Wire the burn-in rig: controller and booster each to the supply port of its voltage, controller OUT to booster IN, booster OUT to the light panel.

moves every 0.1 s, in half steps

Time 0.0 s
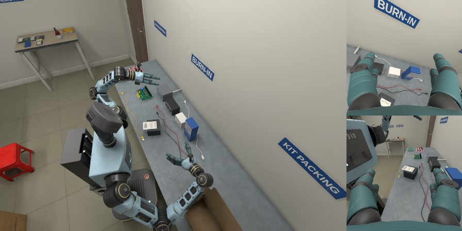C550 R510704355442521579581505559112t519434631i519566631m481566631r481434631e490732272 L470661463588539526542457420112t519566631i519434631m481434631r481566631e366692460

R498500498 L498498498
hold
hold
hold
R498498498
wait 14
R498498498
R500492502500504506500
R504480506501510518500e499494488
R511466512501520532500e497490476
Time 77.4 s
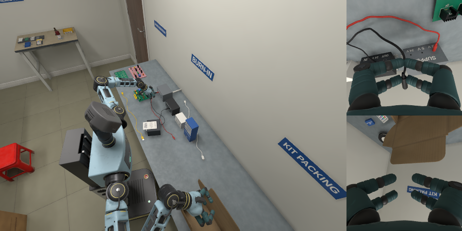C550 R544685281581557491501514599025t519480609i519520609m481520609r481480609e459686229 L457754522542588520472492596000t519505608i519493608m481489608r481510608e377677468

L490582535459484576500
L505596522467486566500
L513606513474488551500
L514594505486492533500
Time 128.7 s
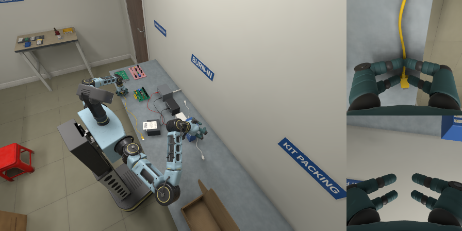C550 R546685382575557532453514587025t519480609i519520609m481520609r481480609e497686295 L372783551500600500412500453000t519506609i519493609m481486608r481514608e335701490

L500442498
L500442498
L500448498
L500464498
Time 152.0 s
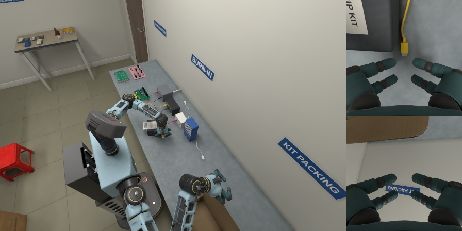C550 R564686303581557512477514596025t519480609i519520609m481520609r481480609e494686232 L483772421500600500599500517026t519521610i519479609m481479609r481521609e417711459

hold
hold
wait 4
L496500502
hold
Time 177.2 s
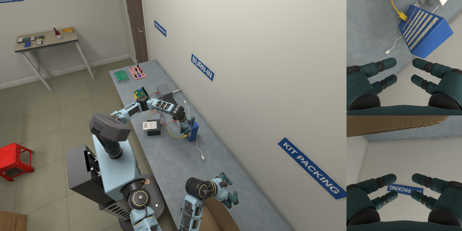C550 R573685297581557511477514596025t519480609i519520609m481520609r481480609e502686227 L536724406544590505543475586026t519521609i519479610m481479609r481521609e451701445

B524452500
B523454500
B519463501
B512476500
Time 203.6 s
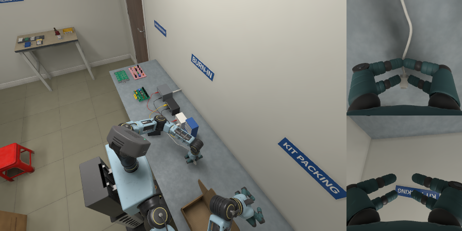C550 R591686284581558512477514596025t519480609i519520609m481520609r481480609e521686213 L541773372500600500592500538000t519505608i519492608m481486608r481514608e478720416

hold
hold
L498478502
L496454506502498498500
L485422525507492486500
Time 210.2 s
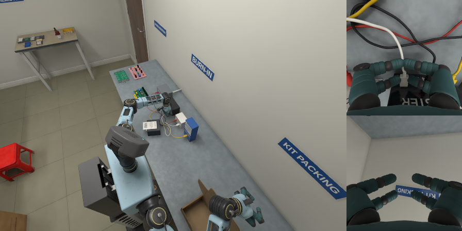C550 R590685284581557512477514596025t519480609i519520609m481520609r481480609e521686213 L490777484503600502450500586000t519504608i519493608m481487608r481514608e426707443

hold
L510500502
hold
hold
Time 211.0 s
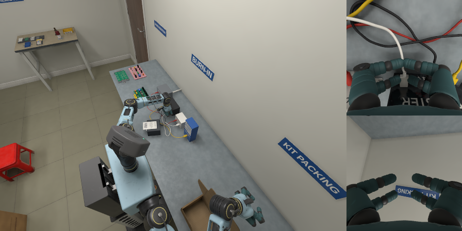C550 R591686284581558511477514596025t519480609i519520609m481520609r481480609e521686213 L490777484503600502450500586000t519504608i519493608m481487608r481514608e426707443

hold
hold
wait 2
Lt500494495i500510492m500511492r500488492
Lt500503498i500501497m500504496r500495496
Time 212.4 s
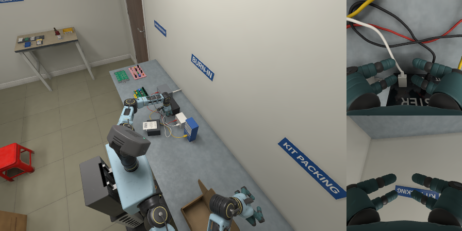C550 R591686284581558511477514596025t519480609i519520609m481520609r481480609e521686213 L490777485503600501450500586027t519521609i519478608m481479609r481521609e425707443

L494488492i500495503r500499500
L485468489i500496503
L477434485510500494500i500501501
L469398479523500487500i500504499
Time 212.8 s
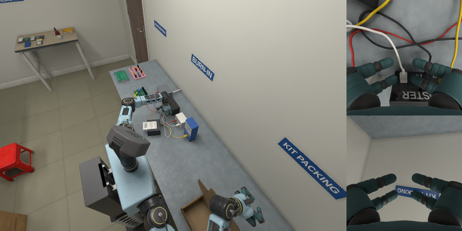C550 R591686284581557512477514596025t519480609i519520609m481520609r481480609e521686213 L488771483504600504450499586030t519521609i519475610m481479609r481521609e422704443

L463376476543500476500i500505499
L463372472561500467500
L469378469572500461500e369390448
L475384469578500456500e385404437
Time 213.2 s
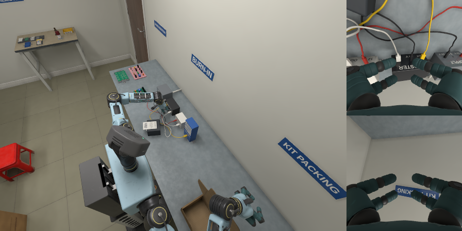C550 R590685284581557511477514596025t519480609i519520609m481520609r481480609e521686213 L483751481521591537447478582026t519521609i519479609m481479609r481520609e402689438

L481388469576500456500e405418434
L483392471570502459500e421436436
L485402473556502465500
L487422479541502474500
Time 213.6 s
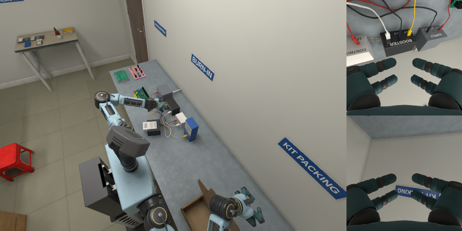C550 R591686284581557511477514596025t519480609i519520609m481520609r481480609e521686213 L480734477538565566441462571026t519521609i519479609m481479609r481520609e388677428

L489446484525502485500
L494470492
hold
L498496500502500498500
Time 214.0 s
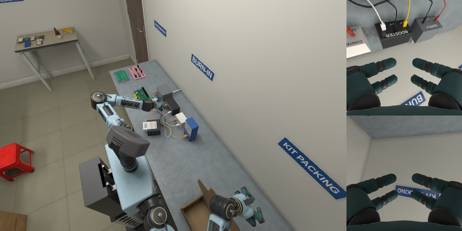C550 R591686284581557512477514596025t519480609i519520609m481520609r481480609e521686213 L479729476541557571439459568026t519521609i519479609m481479609r481520609e385675425

hold
hold
hold
hold
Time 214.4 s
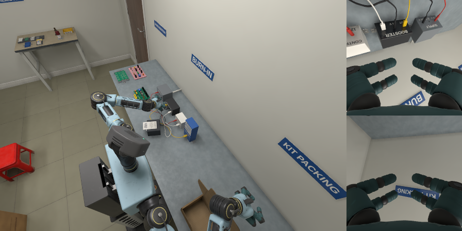C550 R591686284581557512477514596025t519480609i519520609m481520609r481480609e521686213 L479729476541557571439459568026t519521609i519479609m481479609r481520609e385675425

hold
hold
hold
hold
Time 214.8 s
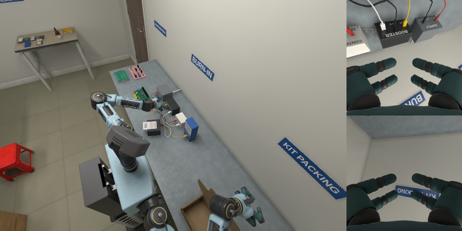C550 R591686284581557512477514596025t519480609i519520609m481520609r481480609e521686213 L479729476541557571439459568026t519521609i519479609m481479609r481520609e385675425

done
